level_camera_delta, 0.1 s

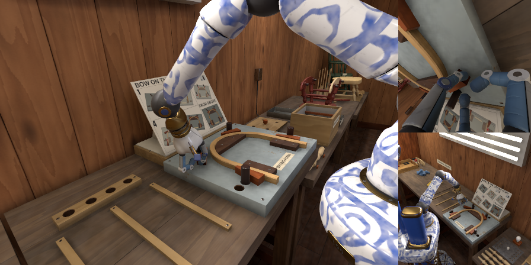R -18 355 628, 30 89 35, -95 22 24, 9, tips 0 0 147, 17 9 108, -16 9 108. Base. Camera 414, -2 37 93, 100 6 0

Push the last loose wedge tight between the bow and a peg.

R502500517500500500501t500500500i500500500m500500500
